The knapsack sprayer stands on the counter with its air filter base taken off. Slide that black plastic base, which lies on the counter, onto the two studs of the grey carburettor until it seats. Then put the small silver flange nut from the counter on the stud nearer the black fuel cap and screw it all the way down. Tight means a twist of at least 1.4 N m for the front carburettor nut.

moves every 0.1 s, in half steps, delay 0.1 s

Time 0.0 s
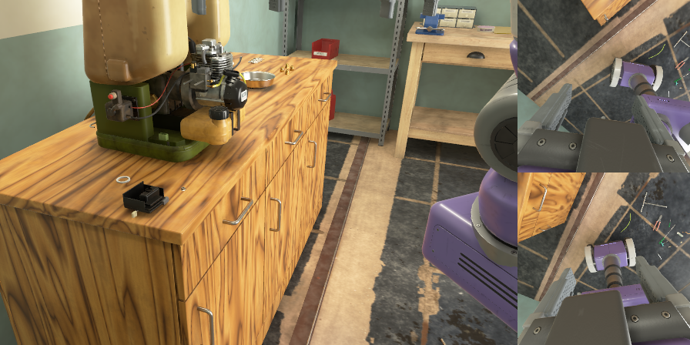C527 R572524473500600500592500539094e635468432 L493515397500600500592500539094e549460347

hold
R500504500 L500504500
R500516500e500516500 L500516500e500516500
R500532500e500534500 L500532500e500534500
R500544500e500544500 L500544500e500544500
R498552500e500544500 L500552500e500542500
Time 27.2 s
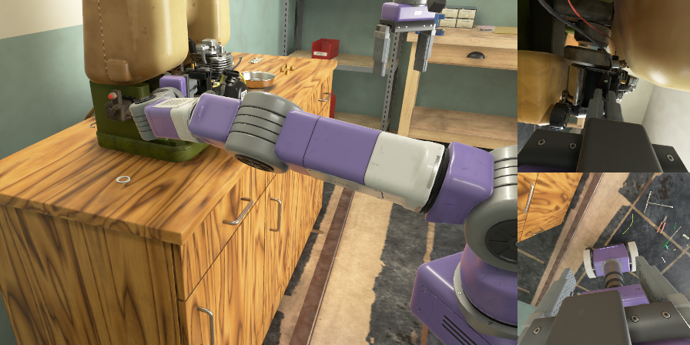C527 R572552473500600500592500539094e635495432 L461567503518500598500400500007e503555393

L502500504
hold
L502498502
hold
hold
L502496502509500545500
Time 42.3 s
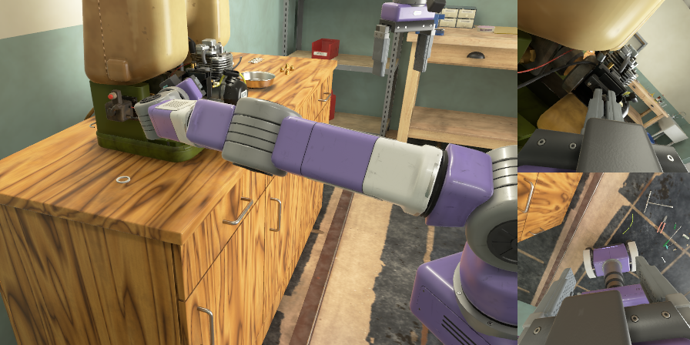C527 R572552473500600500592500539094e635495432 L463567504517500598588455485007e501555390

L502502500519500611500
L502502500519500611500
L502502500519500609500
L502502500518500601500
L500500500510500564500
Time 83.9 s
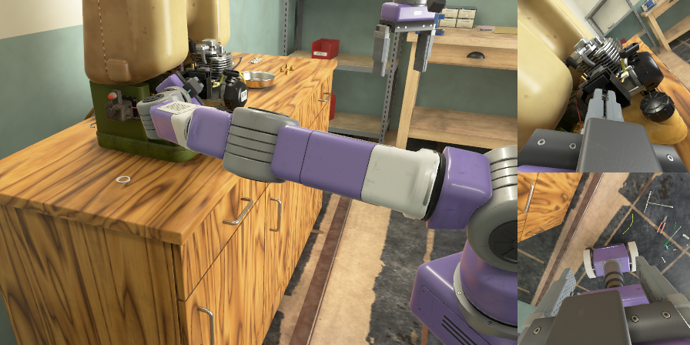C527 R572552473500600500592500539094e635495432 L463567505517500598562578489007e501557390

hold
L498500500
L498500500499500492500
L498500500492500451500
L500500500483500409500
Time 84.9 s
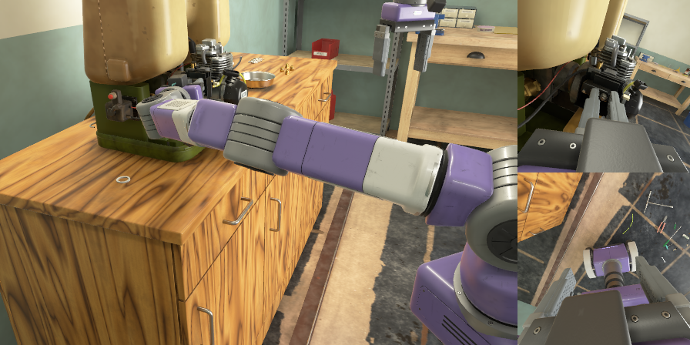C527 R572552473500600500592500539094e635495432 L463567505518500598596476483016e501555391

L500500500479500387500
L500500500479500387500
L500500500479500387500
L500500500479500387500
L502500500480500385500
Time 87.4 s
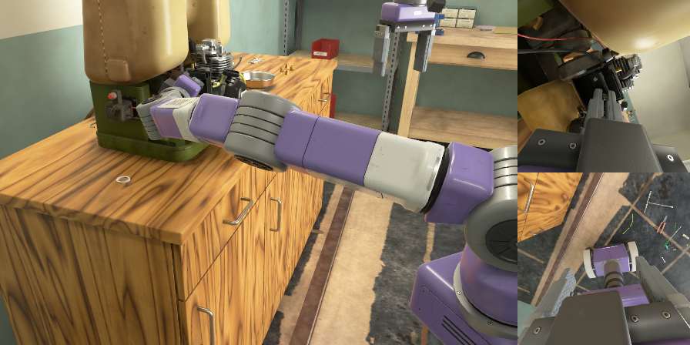C527 R572552473500600500592500539094e635495432 L463568505517500598563423489007e502554392

L502498500521500611500
L502498500521502613500
L502498500521500613500
L502498500520500605500
L502498500512500564500
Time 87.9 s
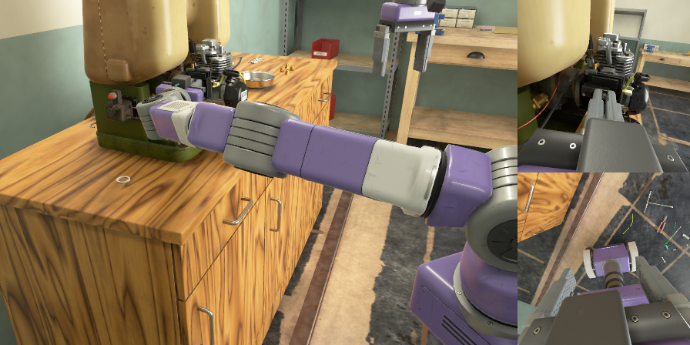C527 R572552473500600500592500539094e635495432 L463567505517500598597519483008e501556391

L502500500503500523500
hold
hold
L502500500504500521500
L502500500507500541500
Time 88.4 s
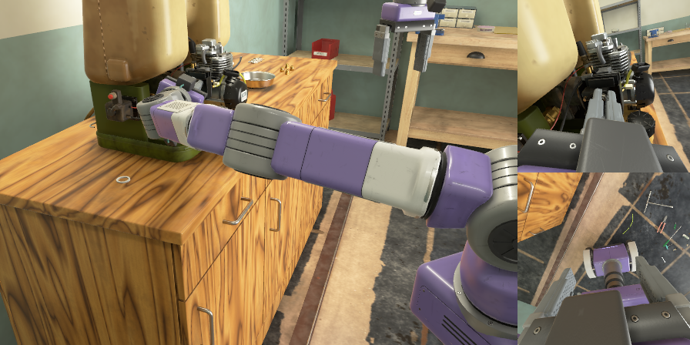C527 R572552473500600500592500539094e635495432 L463567505517500598591539484008e501557390

L502502500510502550500
L500502502509502545500
L500502502505500529500
hold
hold
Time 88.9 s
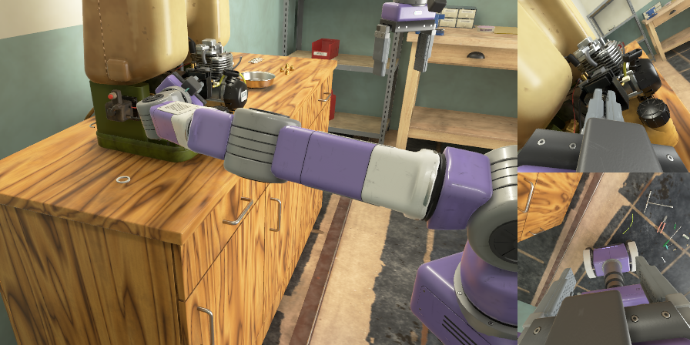C527 R572552473500600500592500539094e635495432 L464567505518500598571570487007e501558391

R484522502497504508460 L500502502500500500514
R467544504496508516460
R453564506495512522460
R443576507493514527500 L500502502498498498500
R435586508492514531500
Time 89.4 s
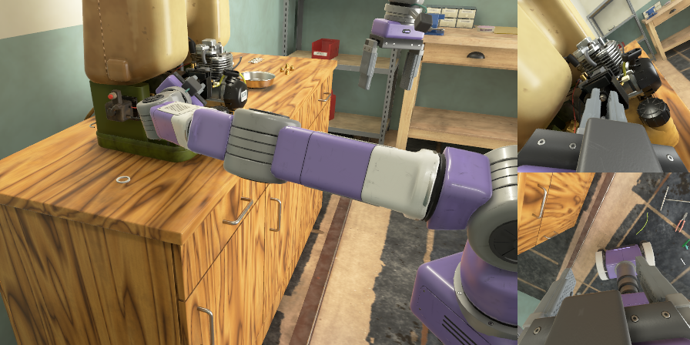C527 R564562474488599497594513533092e634497434 L464567505518500598570570487021e501558391

R431592508492516533460 L496498498
R429594507492518535500 L493498489
R428594509492518535500 L490500479
R428592509492516535500 L490500469498498498500
R428592509492516535500 L490500465495494493500e485474454
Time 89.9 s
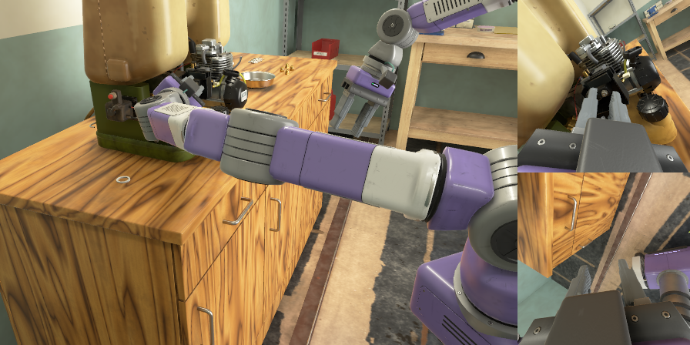C527 R545588476458590493589543516045e631505443 L462567502517500599571569488021e500557388

R430592510492518535500 L492502465491486489500e487460440
R430592510492518535500 L496502467488480482500
R430592512492518535500 L502504470483474478500
R428590511492518535500 L507504473479470473500
R430590512492518535500 L509506473477470471500
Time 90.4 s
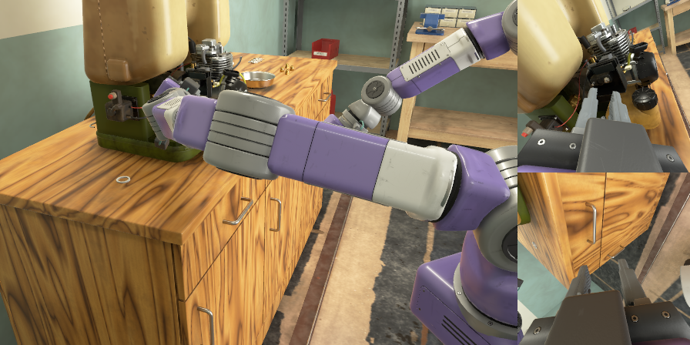C527 R526613479431572496572569498045e626526458 L461568493500510599583556494021e497547372

R432586512494518535500 L509506473477470471500
R432578514494516532500 L509506473475468471500
R430568514495512526500 L511506473475468471500
R430556512496508518500 L511508473477468471500
R434544510499506510500 L511510473479470473500
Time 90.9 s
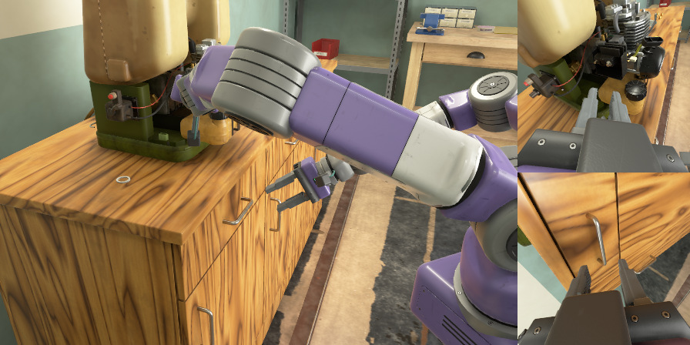C527 R507634482414551502550585484045e623565467 L464570486477535591594531512021e501530365

R451528508 L509506477483476478500
R469516504 L510504485488484484500
R477508503500500502500 L511502489489486489500
R478508501 L511508489489488489500
R479510504 L509504489491488489510
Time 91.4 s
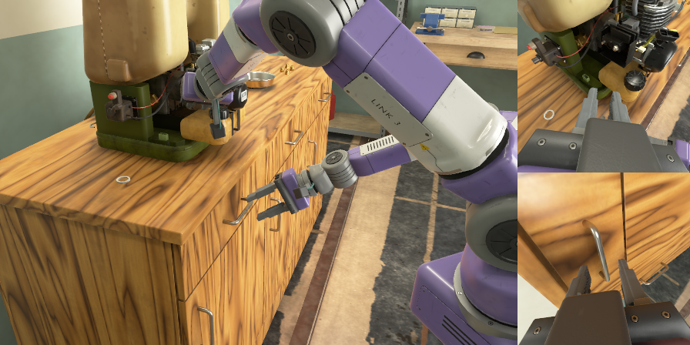C527 R496640483413548503547587483045e612578459 L467571481468551580595517527021e515511373

R479508504 L512506487489484489500
R482508500 L516508488488484486500
R484508500 L520508488488484484500
R484508502 L522510487488482484500
R484508500 L528512485484478482500e567482548
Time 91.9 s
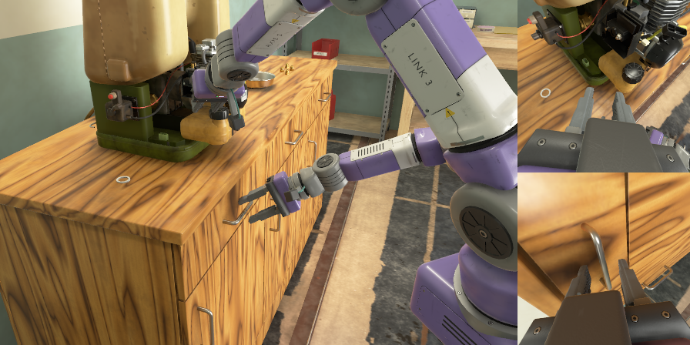C527 R492642484412548503547587483045e605583453 L471573478465562570592508538031e532500385

R488506501 L536514486482476480500e576486554
R492504501 L544514485481472476500e583494560
L550516484477468473500e587504565
L553516482475466471500e581512562
L556518483475466471500e572520557
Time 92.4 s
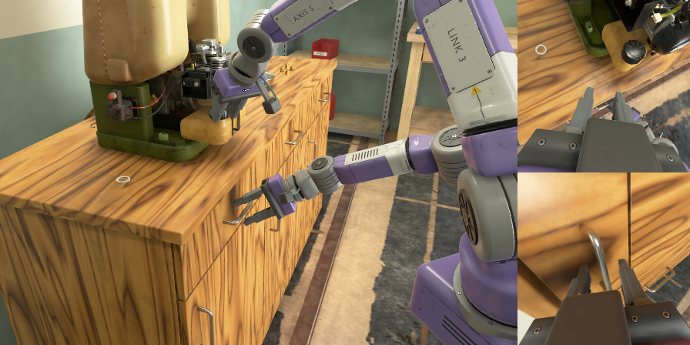C527 R489643484412548503547587483045e600586448 L482576474466581548580498560031e552497399

L558518483475468471500e558524551
L558518483475468471500
L558518483477466471500
L558518483477466471500
L558516483477468471500
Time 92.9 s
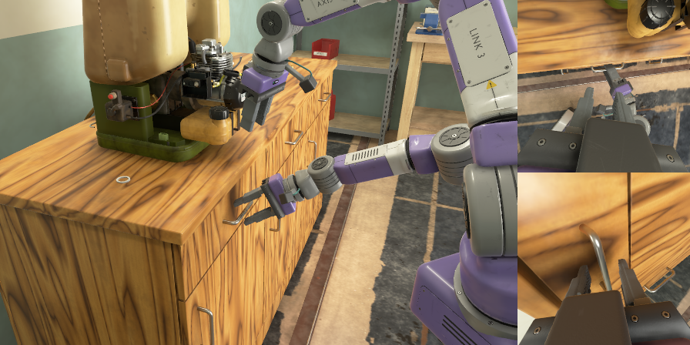C527 R489643484412548503547587483045e601586448 L498580469479596521556494582031e567503412

L556514485477472471500
L548512488481474476500
L537510490486478480500
R500500500500500500460 L527508493492486487500
R500500500500500500460 L513504495495496493500
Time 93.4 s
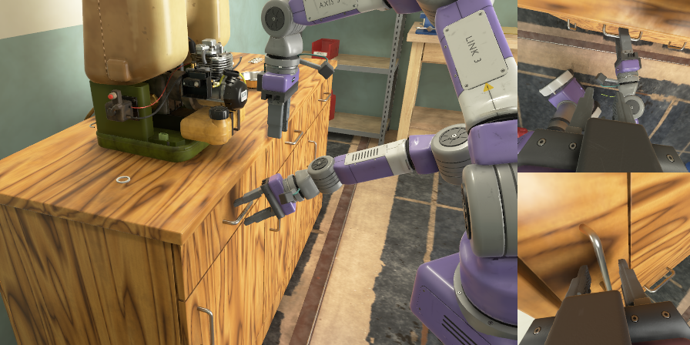C527 R489643484412548503547587483045e601586448 L511583465498600501534499594031e568508417

R500500500500500500460 L502500500498500498500
R500500500500500500461
hold
hold
hold
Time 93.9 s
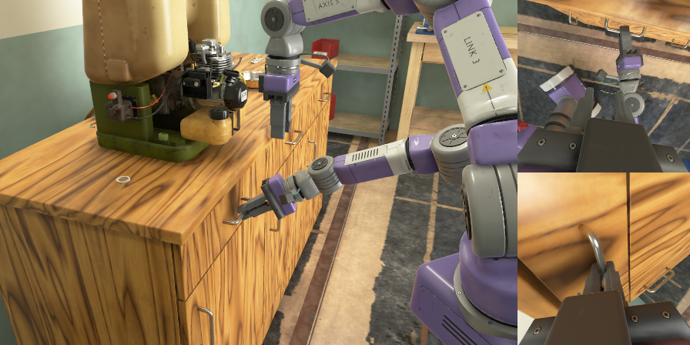C527 R489644484413549503547586483010e601586448 L512583465500600500533500594031e568509418

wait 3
R510500497
R525500491
R548500484
R565500478
R580500471
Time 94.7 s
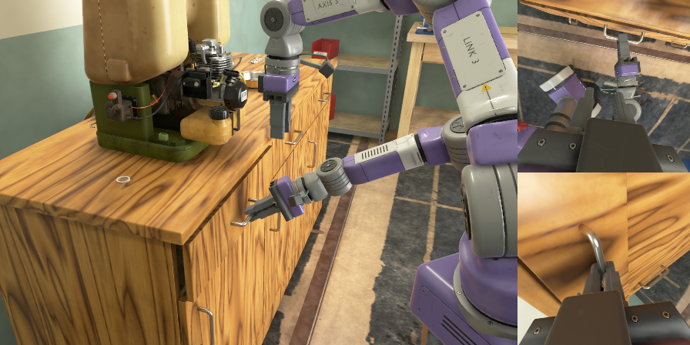C527 R496644481413548504547587484010e609583456 L512583465500600500533500594031e568509418

R590500469
R597500465
R597500465
R597500465
R599500466
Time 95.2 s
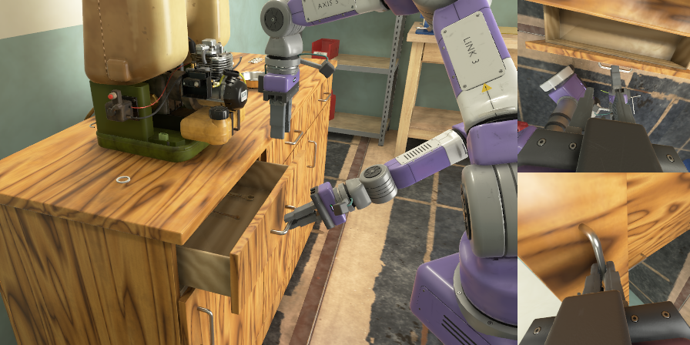C527 R520644473413548504547587484010e635579469 L512583465500600500533500594031e568509418

R599500466
R597500467
R590500469
R584500472
R571500476e565494494
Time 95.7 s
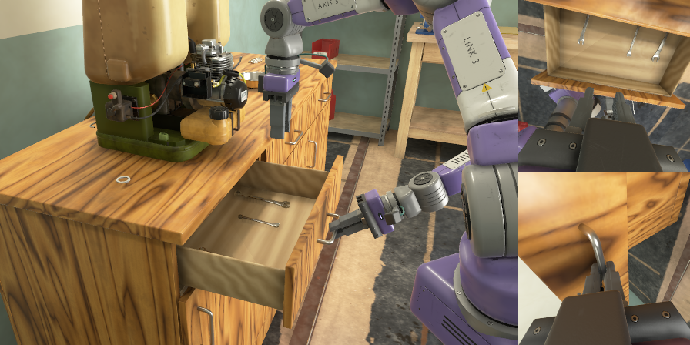C527 R546644464413548504547587484010e660579471 L512583465500600500533500594031e568509418

R555500482
R529500491
R510500497
hold
hold
L502520516
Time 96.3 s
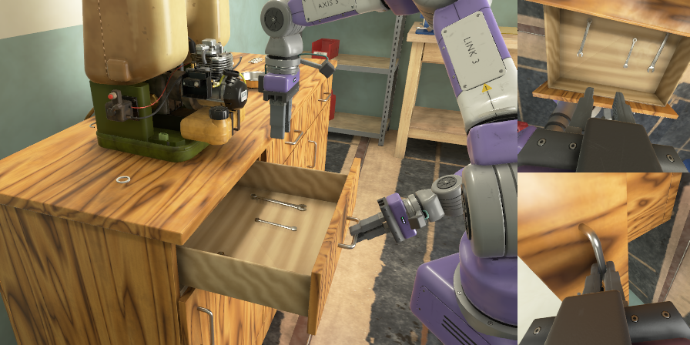C527 R555644460413548504547587484010e670578470 L512583465500600500533500594031e568509418

L502542534500502500500
L500562550500504500500
L501572561500504500500e485566544
L502582569500506500500
L502588571502506500500
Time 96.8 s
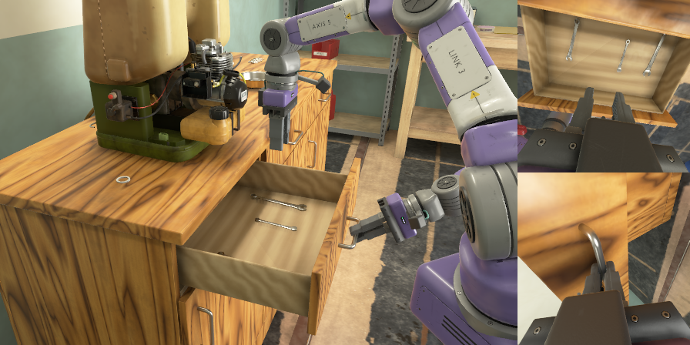C527 R555644460413548504547587484010e670578470 L512595475500600500535500594031e565519425

L499592562502504500500
L500596550
L500600534502502500500
L500600520
L497596510
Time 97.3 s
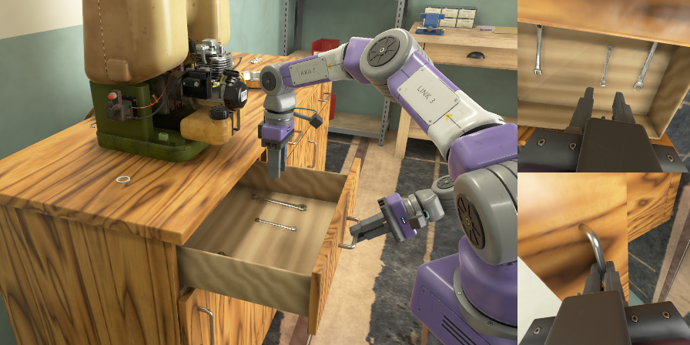C527 R555644460413548504547587484010e670578470 L512621490500600499539500592031e557542434

L498590504e491560509
L498574502e493554507
L498556500
L500530500
hold
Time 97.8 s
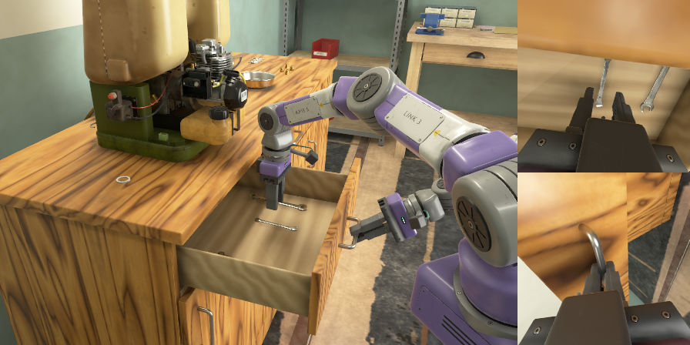C527 R555644460413548504547587484010e670578470 L511643491500600500539500592031e554557436

hold
hold
L498512502500500500490
L494522501
L490530501
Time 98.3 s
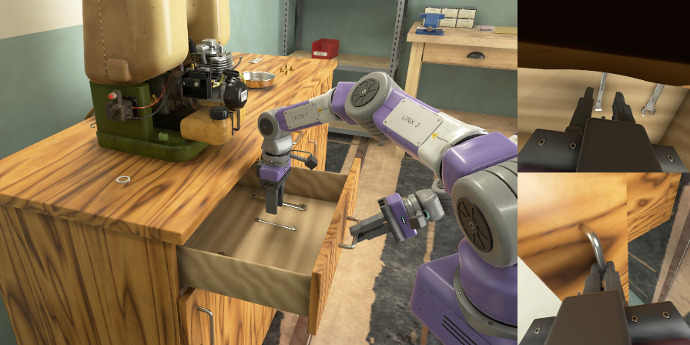C527 R555644460413548504547587484010e670578470 L511646491500600500539500592029e554558436

L489530505
L492534503
L494532503
L496526502
L498518502498500500500
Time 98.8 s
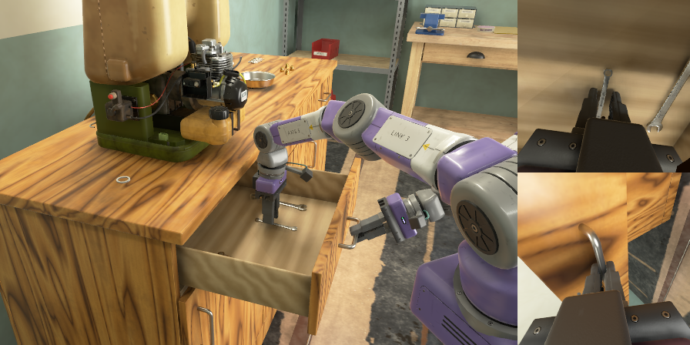C527 R555644460413548504547587484010e670578470 L509655492500600500539500592021e548569434

L500512502
L500510500500500500478
L500506500
hold
hold
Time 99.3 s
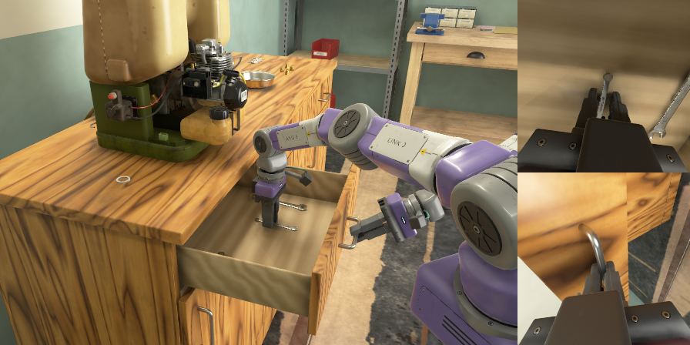C527 R555644460413548504547587484010e670578470 L509657492500600500539500592021e547572434

hold
hold
hold
hold
L500484498
L500462498
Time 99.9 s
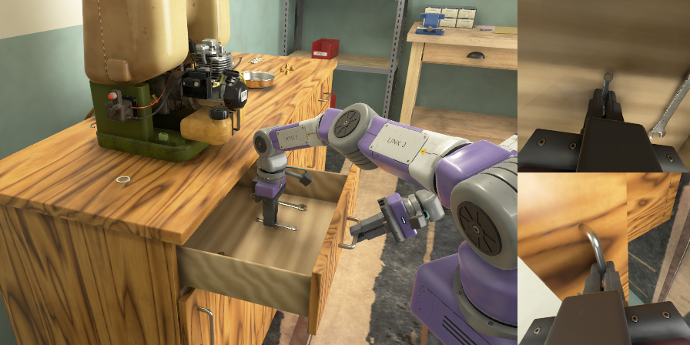C527 R555644460413548504547587484010e670578470 L509657492500600500539500592008e547572434

L504434500
L504416498
L506398499
L507388495500502502500e530418502
L501388492503508506500e537414496
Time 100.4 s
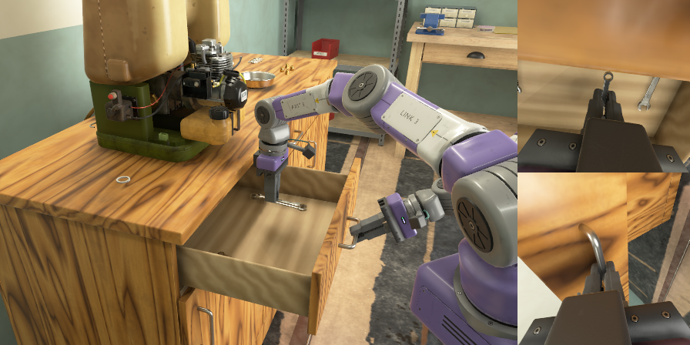C527 R555644460413548504547587484010e670578470 L509635492500600500539500592008e552555435

L492398487507514511500e538414488
L478414479514522518500
L467428474519530526500
L458438467524540533500
L450446464526546537500
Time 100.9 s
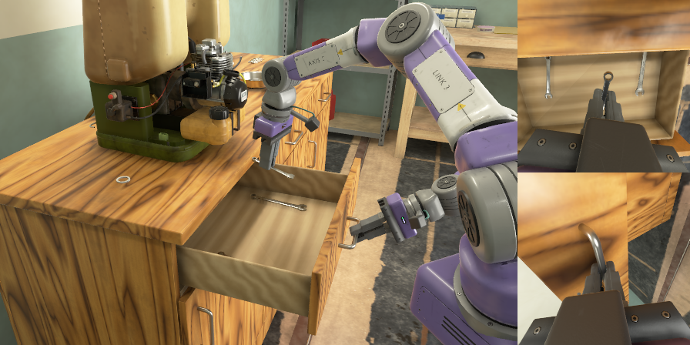C527 R555644460413548503547587484010e670578470 L504611486485598514557497582008e563529431

L448448462527546540500
L452450462527544540500
L462458467522538533500
L471468474517528524500
L476474481514524520500
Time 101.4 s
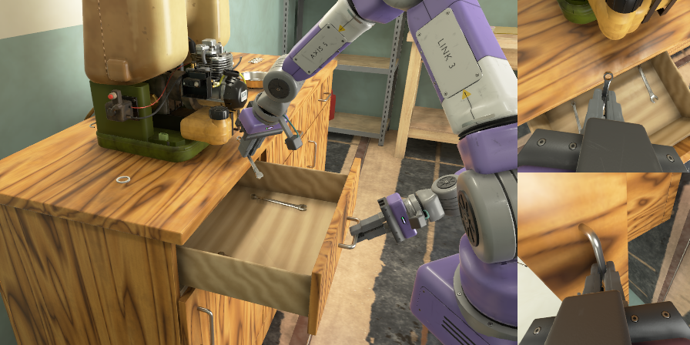C527 R555644460412548503547587484010e670578470 L492598477466582546584505553008e555504410

L476474481514524520500
L476470481514524520500
L476468481516524520500
L480468483516524520500
L480466485516524520500
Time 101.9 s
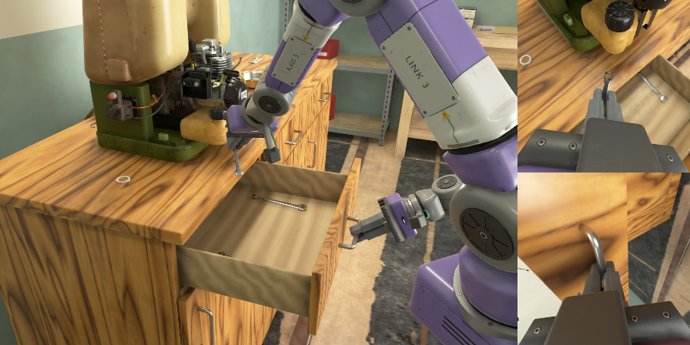C527 R555644460412548503547587484010e670578470 L486591471464568564592516535008e532500385

L481466490517528522500e450518431
L481466494519532524500e453522436
L482464498521534527500e453530436
L485460506522538531500
L488456517526542533500
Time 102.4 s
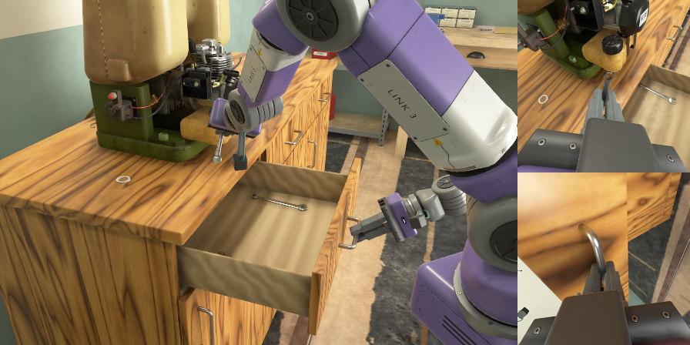C527 R555644460412548503547587484010e670578470 L481581469471548583593534513008e519505367

L489460521523536529500
L492470517517528522500
L498476518516524520500e456572464
L496478518516522518500e464566478
L494474519516522520500e478544497
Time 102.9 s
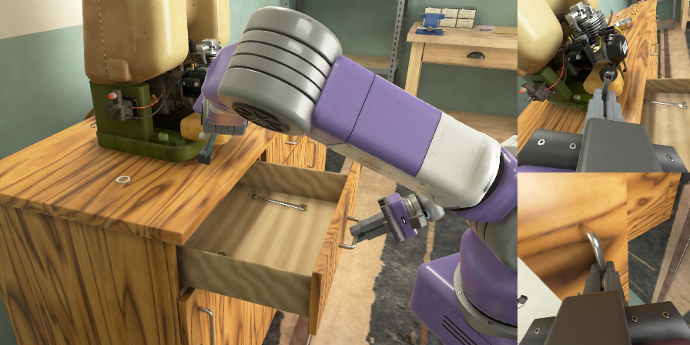C527 R555644460412548503547587484010e670578470 L478571475490525596583555494008e503527352

L495470524519528526500
L499466526521534529500
L498462530522540533500
L498458532524542535500
L500464536522538533500
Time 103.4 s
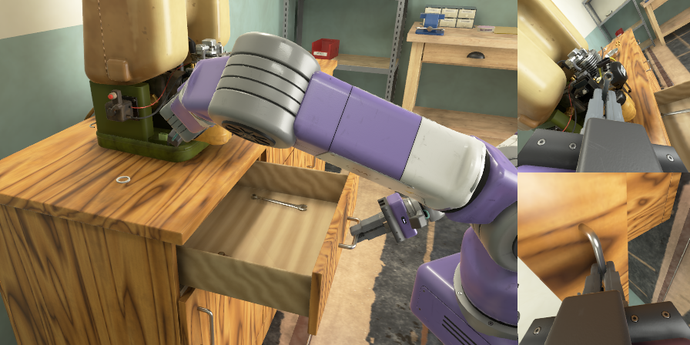C527 R555644460413548503547587484010e670578470 L477562481515508599563576484008e501530359

L501472538519532526500
L503480541514522518500
L505488543509512511500
L503494541
L502498532
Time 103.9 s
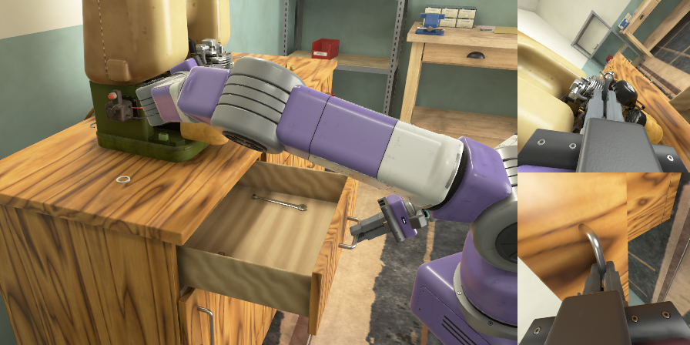C527 R555644460413548503547587484010e670578470 L478556492536500593544588483008e500539377

L502498520500500500500
hold
hold
hold
L497496510495500487500
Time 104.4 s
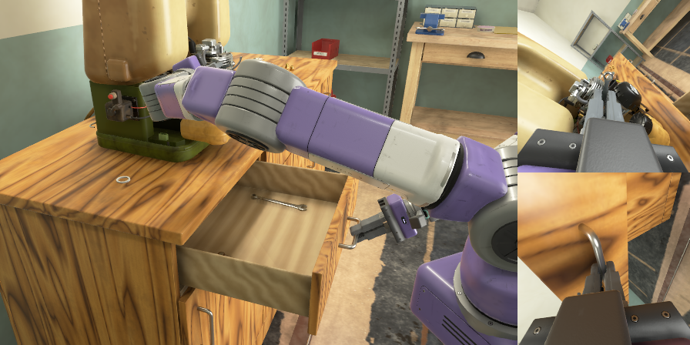C527 R555644460413548503547587484010e670578470 L478556495536500593544588483008e501541381

L494492517491500477500
L498494520494500481500
L500498514
L501502508
L499502506
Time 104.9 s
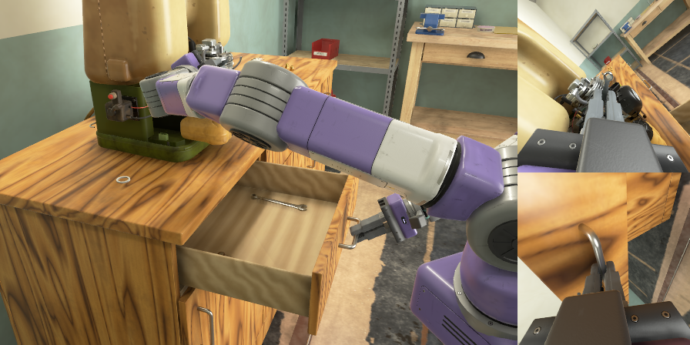C527 R555644460413548503547587484010e670578470 L478555499536499593554582480008e502543386

L498504504
L496506502500500502500
hold
L498506500500500502500
L500504500500500502500
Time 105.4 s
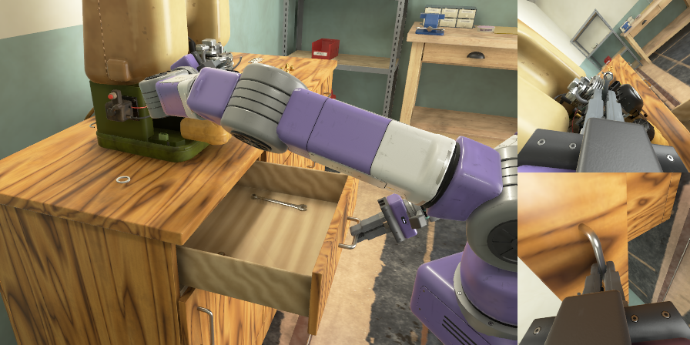C527 R555644460413548503547587484010e670578470 L477556500536500593553582480008e502544387

L498504502500500502500
L498504502502500504500
hold
L498504502502500504500
L496504502502498504500
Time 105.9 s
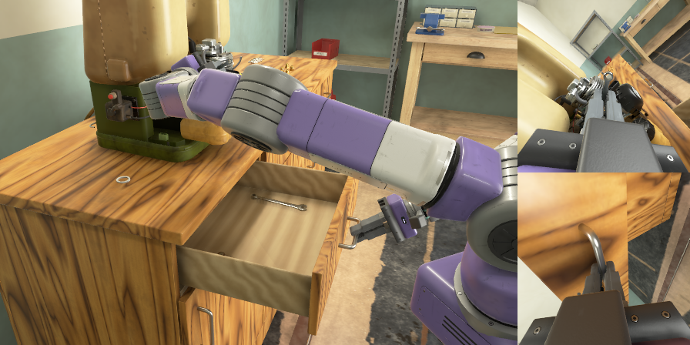C527 R555644460413548503547587484010e670578470 L477556500537499593551584481008e502544387

L496504502501498506500
L496506502501498506500
L496506502501498506500
L496508502502500504500
hold
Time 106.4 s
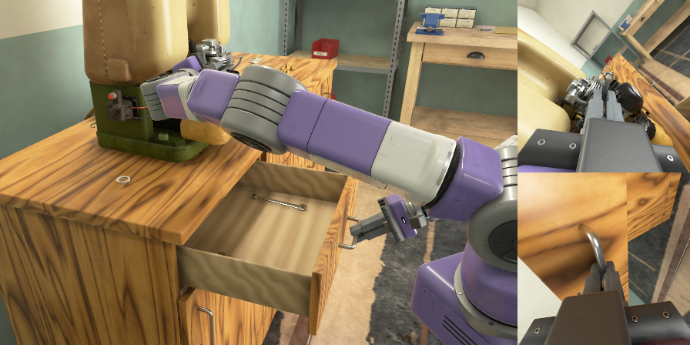C527 R555644460413548503547587484010e670578470 L478557499537500593547586482008e502544387

L494506503498498500500
L492506503498498498500
L492506503497498496500
L489506505497498496500
hold
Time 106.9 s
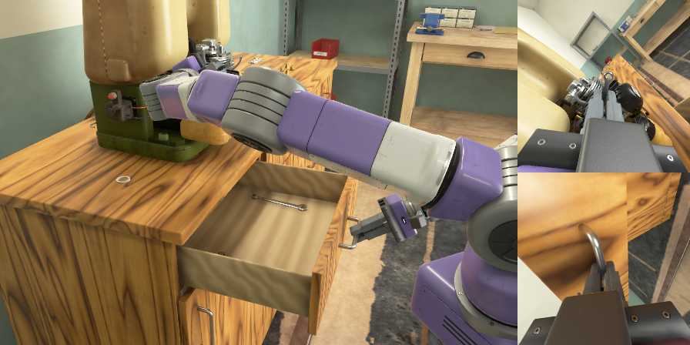C527 R555644460413548503547587484010e670578470 L478557500537499593548585481008e502545387

L490508503498498498500
hold
L492510503
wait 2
L494506501
L496502502
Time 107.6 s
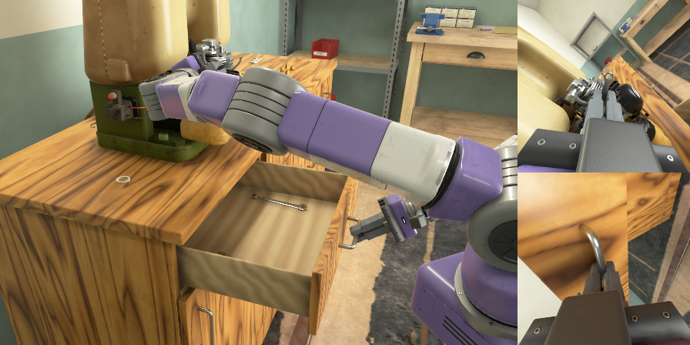C527 R555644460413548503547587484010e670578470 L478557500537499593550585481008e502545388

L496496500497498496500
L496492500495498489500e497500494
L494490501494498485500
L494490503494500483500
L496490503493500487500
